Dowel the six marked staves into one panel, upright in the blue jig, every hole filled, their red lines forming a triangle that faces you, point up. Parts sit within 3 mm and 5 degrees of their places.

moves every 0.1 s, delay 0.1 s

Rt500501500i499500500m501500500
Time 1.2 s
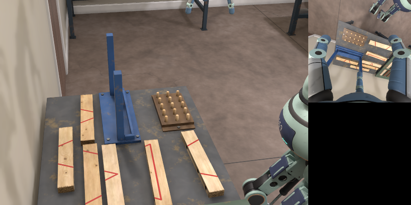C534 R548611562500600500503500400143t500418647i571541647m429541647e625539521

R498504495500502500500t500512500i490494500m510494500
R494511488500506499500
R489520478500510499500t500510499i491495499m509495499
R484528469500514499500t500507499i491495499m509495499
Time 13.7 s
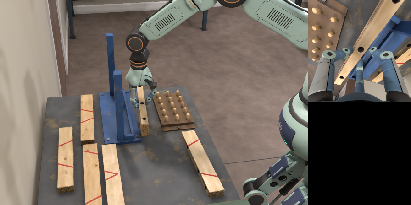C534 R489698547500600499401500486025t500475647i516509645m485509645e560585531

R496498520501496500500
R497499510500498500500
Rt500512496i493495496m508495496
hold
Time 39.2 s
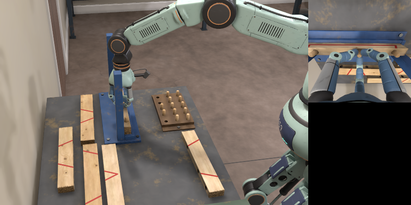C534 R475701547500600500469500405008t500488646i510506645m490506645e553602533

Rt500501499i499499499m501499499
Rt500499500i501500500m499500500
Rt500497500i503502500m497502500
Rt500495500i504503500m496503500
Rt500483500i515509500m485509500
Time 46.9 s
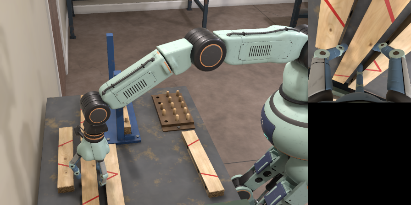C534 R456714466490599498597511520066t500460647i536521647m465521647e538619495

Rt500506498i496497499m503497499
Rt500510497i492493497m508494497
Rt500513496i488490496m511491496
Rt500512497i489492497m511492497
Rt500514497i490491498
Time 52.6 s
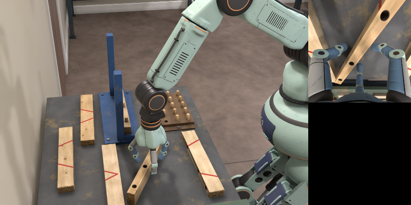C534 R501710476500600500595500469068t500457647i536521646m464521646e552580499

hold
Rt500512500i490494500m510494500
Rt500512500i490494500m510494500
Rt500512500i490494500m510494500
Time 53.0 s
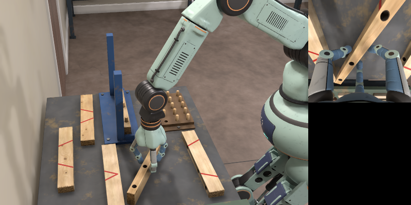C534 R501710476500600500595500469044t500471647i526515646m474515646e552580499

Rt500502499i498499499m502499499
Rt500503498i497497498m504497498
Rt500507495i493494495m508494495
Rt500510496i491493495m510493495
Ri492494496m508494496
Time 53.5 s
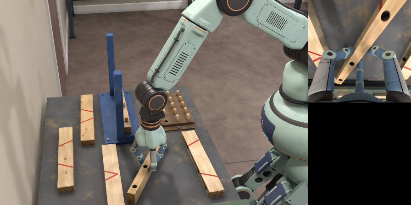C534 R501710476500600500595500469031t500476646i519512645m481512645e552580499

R500494500t500512496i494494498m506493497
R500485501500501500500m504493498
R501472505500504501500t500511496i493494497m507494497
R502461511500510503500
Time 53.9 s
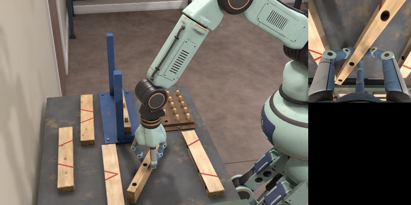C534 R501707476500600500595500468026t500476646i516511644m484511644e553578500

R502455516499515504500
R502453520499519505500
R501454521498521505500i497494497m504493497
R501454522498522505500
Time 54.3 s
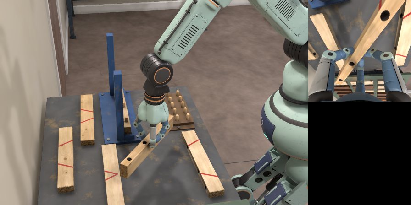C534 R501689482494600499586505449024t500476646i513511644m487511644e563565506

R501454523498522505500
R501454522497521505500
R501454522497522506500i497493498m503492497
R501455522497522506500
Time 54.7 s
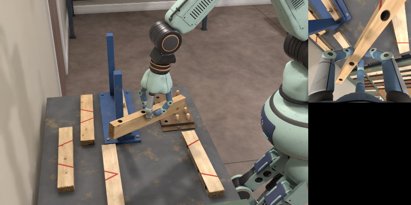C534 R501669492485599498564509424023t500476646i513511643m487511644e576552514

R501455523496522505500
R501457523495522505500i496494497m504494497
R500462526494525505500
R499469530494527503500
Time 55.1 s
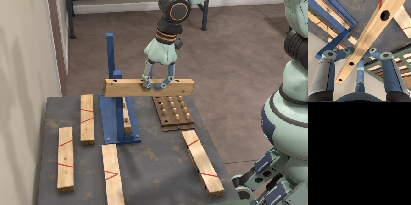C534 R501649502476597498535507407023t500476646i513511643m487511644e590544520

R497481532494528501500
R494495533493529500500
R493509532493529498500
R492521532494529496500
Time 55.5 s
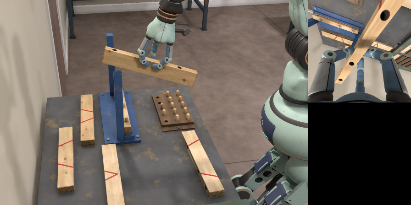C534 R500641516473596499493497400023t500476646i513511643m487511644e596542524

R491530530495527495500
R490534528495525495500
R491536527495525494500
R491536527496526494500
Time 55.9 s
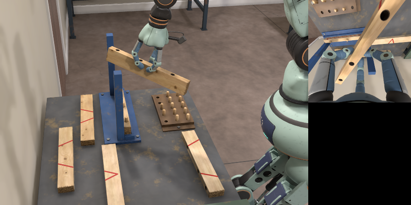C534 R496653529480598501453491412023t500476646i513511643m487511644e585547526

R491535527497526495500
R491535527497525495500
R491536527497525494500
R491535526498525494500
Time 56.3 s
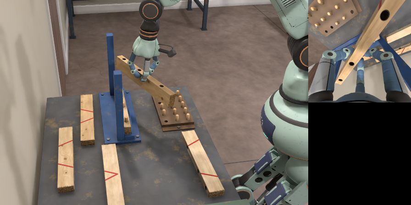C534 R493669541489599501422492438023t500476646i513511643m487511644e570556531

R492534525499524495500
R493530522499521496500
R495522517499516497500
R497515512500511498500
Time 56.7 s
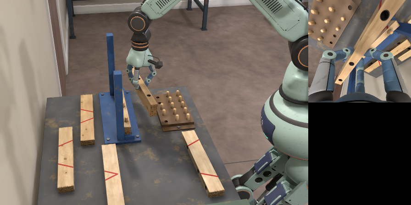C534 R489685553498600500404498472023t500476646i513511643m487511644e557569538

R498509507501506499500
hold
hold
hold
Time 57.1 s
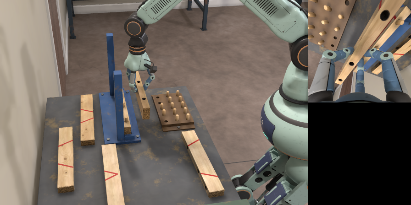C534 R488689555500600500402500480023t500476646i513511643m487511644e555571539

hold
R490498498500501499500
R481497496500501498500
R475497495500501497500
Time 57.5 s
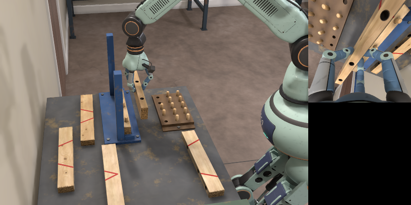C534 R484688554501600500402501481023t500476646i513511643m487511644e553574538

R472496494
R474499495500500498500
R479502495
R486507497i497494498m503493497
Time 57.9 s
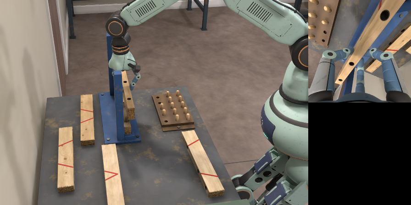C534 R475688552505600500402505481023t500476646i513511643m487511643e548581538

R493509499
R498511500
R500511500
R500510500
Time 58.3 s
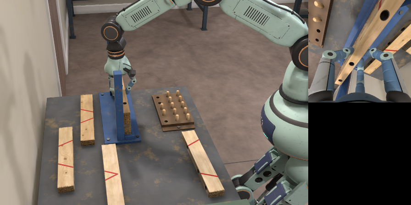C534 R472692552505600500402505481023t500476646i513511643m487511643e544587538

R500509500
hold
hold
hold
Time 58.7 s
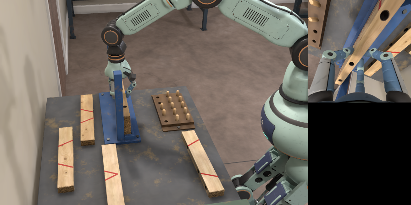C534 R472695552505600500402505481023t500476646i513511643m487511643e543588538

R500500500t500506498i499497499m502496499
Rt500499500i499500500m501500500
Rt500498500i502501500m498501500
Rt500496500i504502500m496502500
Rt500496500i505502500m495502500
hold
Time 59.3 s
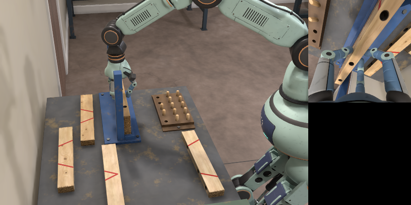C534 R472695552505600500402505481029t500472647i515513643m485513644e543588538

Rt500499500i505502501m495501501
Ri506501502m494501502
Ri506501502m494501502
Ri505501502m495501502
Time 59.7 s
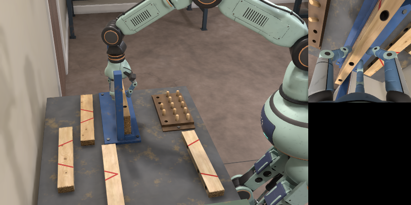C534 R472695552505600500402505481038t500470647i521514645m478514645e543588538

R500499500
R500498500i502500501
R500492500
R500483500i501500500m499500500
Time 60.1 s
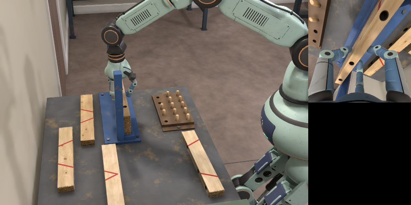C534 R472694552505600500402505481043t500470647i525515646m475515646e544588538

R503479500500499500500
R508481501500496500500
R516487503501489501500
R527493505502480502500
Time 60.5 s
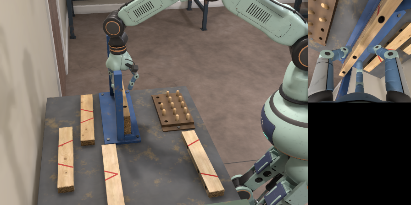C534 R474686552504600501403504476044t500470647i526515646m474515646e547583537

R536500506502474502500
R540507506502471502500
R540513506503470502500
R539515506503469501500
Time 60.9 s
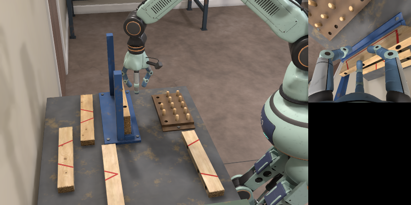C534 R489687555499600505420502441044t500470647i526515646m474515646e555571537

R538516506504470500500
R537517507504471500500
R533517506503474500500
R526516504503480500500
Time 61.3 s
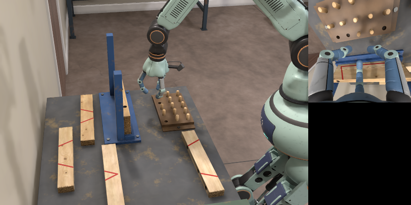C534 R505695558495599509453505412044t500470647i526515646m474515646e561564538

R516515503502487500500
R507516501
R502512500
R500506500500500500500
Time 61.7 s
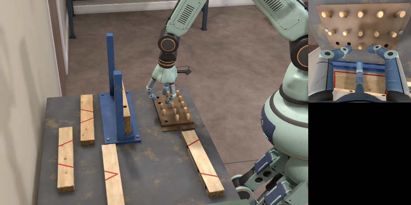C534 R511701559493599510468507406044t500470647i526515646m474515646e561565539

R500501500
hold
hold
R500506500
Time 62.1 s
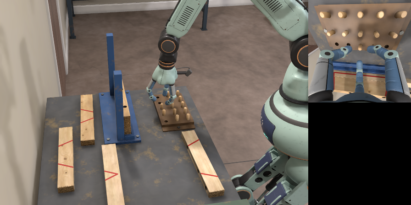C534 R511702559493599510468507406044t500470647i526515646m474515646e560566539

R500510501
R499508501
hold
hold
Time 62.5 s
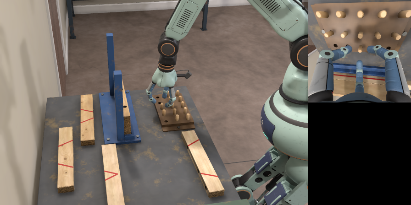C534 R511705559493599510468507406044t500470647i526515646m474515646e559567540

hold
R501506499t500512500i490494500m510494500
R501512499
R500513500t500513500i490494500m510494500
R500510500t500504500
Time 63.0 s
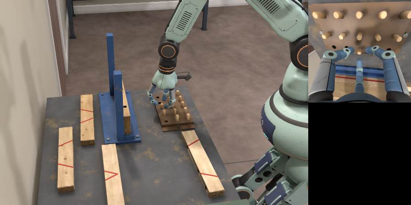C534 R512708559493599510468507406028t500479647i519511647m480511647e557569540

R500505500t500505498i495497498m506497498
Rt500505500i496498500m504498500
Rt500504500i497498500m504498500
Ri497498501
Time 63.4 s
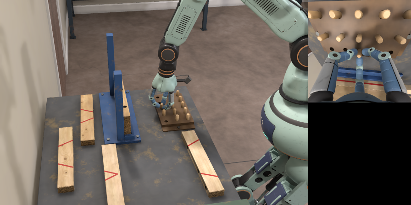C534 R511710559493599510468507406013t500486646i513507646m487507646e556571540

Rt500503498i496498498m504498498
R500501500t500508496i491495494m510495494
Rt500511494i486492491m514492491
R500500500
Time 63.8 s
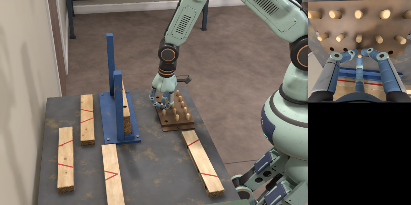C534 R511710559493599510468507406008t500489646i511506646m489506646e556571540

Ri487492492
R500498500m513492492
R500491500
R498482501500499500500
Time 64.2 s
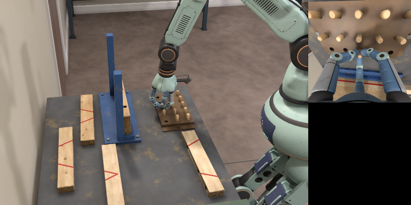C534 R511710559493599510468507406007t500489646i510506645m490506645e556571540

R490477506501498501500
R479476511502496501500
R467473517503494502500
R458471522503493503500
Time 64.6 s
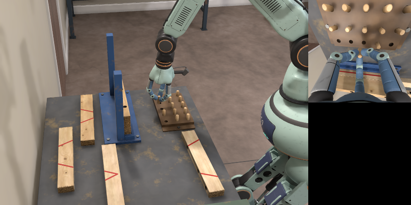C534 R507701561491599511471508405007t500489646i510506645m490506645e559567540

R454470524503492503500
R454471524504491504500
R455472523504492504500
R456474522504492504500
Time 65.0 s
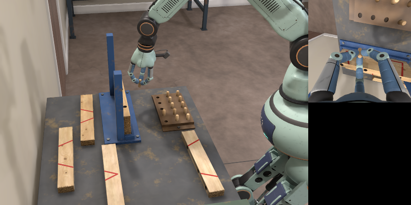C534 R488688571485598514482511402007t500489646i510506645m490506645e558568542

R462483519503494503500
R471492514502496502500
R482502508502497501500
R492508503
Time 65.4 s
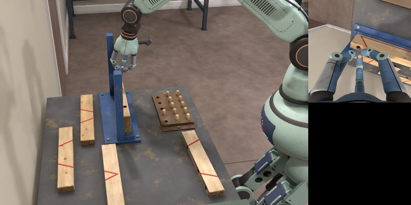C534 R471680579481597516491515402007t500489646i510506645m490506645e554574545

R497507501
R499502500500500501500
R500500500
hold
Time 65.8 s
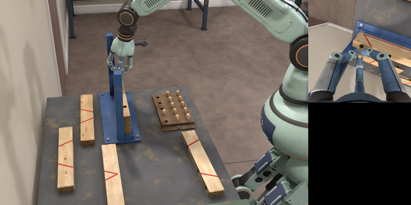C534 R469682580480596517492516402007t500489646i510506645m490506645e552577546

Rt500509495i488493492m511493493
R501504500t500507496i490494494m509494495
R502507500t500506497i491495495m507495496
R502509500t500505497i493496496m506496496
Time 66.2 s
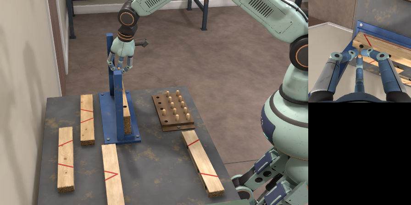C534 R469683580479596517492516402007t500489646i510506645m490505645e552577546

R500508500t500505498i494496497m506497497
R498507502i494497497m505497497
R497506503t500504498i495497497
R498507502m504497498
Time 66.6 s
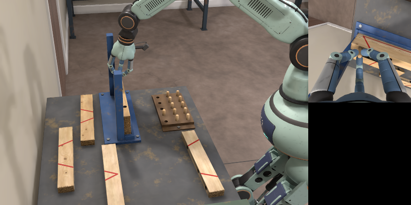C534 R469686581479596517492516402008t500489646i511506645m490506645e551578546

R498510502
R498506501m504498498
hold
Rt500503499i497498499m504499499
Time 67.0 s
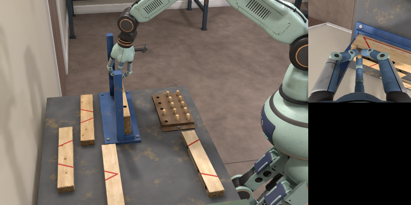C534 R468689581480596517492516402008t500489646i511506645m489505645e550580547

Rt500502499i498498499m503499499
Ri498499499m502499499
Rt500501500i499499500m501499500
Rt500499500i501500500m499500500
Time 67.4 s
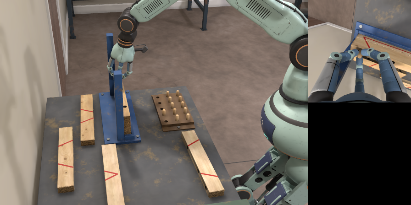C534 R468689581480596517492516402009t500488646i511506645m489506646e550580547

Rt500497500i502501500m497501500
Rt500495499i504503499m496503499
Rt500491500i508505500m493504500
Ri506504501
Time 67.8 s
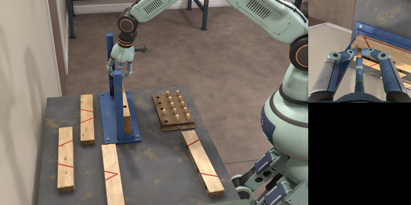C534 R468689581479596517492516402014t500485646i513507645m486507646e550580547

Rm496503501
Ri503502502
R500500500i504502502
hold
R500499500i504502502
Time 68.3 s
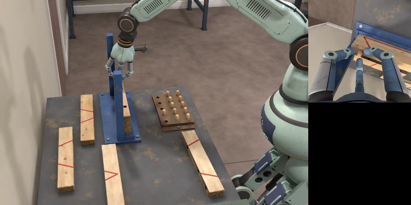C534 R468689581479596517492516402027t500478646i517510645m481511646e550580547

R500497500i505503502
R500490500i504502502
R501483499i502501501
R507485495499501500500i499499499
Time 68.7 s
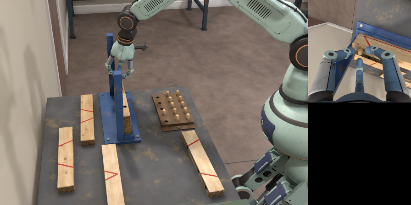C534 R468686581479596517492516402031t500478646i522512647m481511646e551579546

R515493490498502499500i498499499
R526502482496504497500
R536509474495506496500
R541514470494507495500
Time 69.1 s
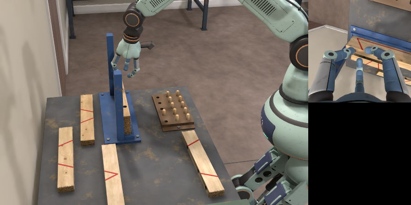C534 R477684575482597514488512401029t500478646i520512647m481511646e555573544

R543517470494507494500
R542518470494507494500
R542518469494507494500
R542518470494507494500
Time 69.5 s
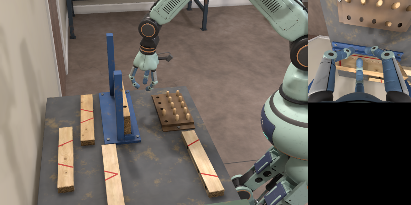C534 R496691562491599507478505403029t500478646i520512647m481511646e559567540

R539517472495506494500
R531517477496505495500
R522517483497504496500
R512516491
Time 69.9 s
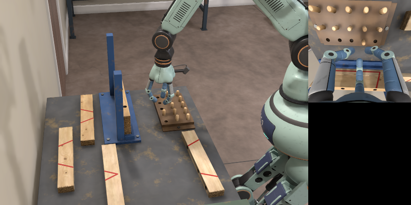C534 R511699551498600501470501405029t500478646i520512647m481511646e561564537

R505514497499501499500
R501509499
R500503500
hold
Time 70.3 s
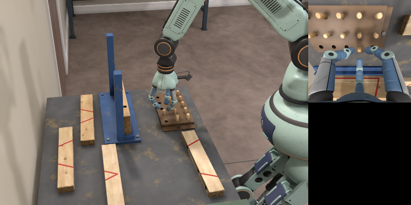C534 R513704549500600500468500405029t500478646i520512647m481511646e559567537

hold
R499508500t500505500i495497500m505497500
R498516500t500503500i498499499m502499499
R498515500t500505498i493496497m507496497
R499511500t500504500i496498500m504498500
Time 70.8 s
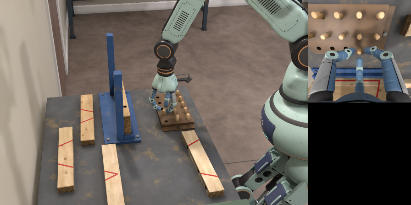C534 R513707549500600500468500405023t500481646i517510647m483509646e556569538

Ri498499501m502499501
R501502500i499499501m501499501
Rt500504501i497498501m503498501
R500499500i496498500
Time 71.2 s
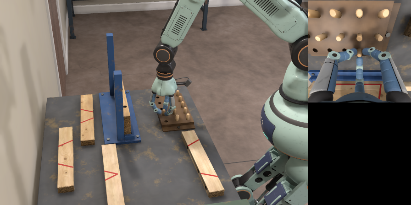C534 R513710549500600500468500405016t500485646i514508646m487508646e555571538

R500491500t500501499i498499499m502499499
R499483499t500506497i492495496m508495496
R493479496t500511494i487492492m514492492
R484477492t500512494i484491491m516491491
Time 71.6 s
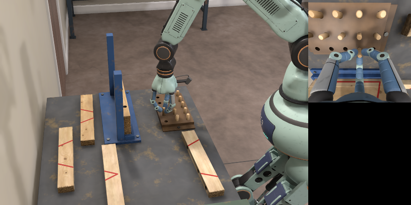C534 R513707549500600500468500405010t500488646i511506646m489506646e557569537

R473472486t500512494m515492491
R465469481499500500500
R461467479i485492491
R459467479
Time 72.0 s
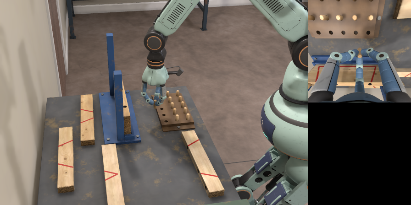C534 R502695543500600500468500405007t500489646i511506646m491505646e559566533

R460470480
R464475481
R470484483500500500500
R478493487
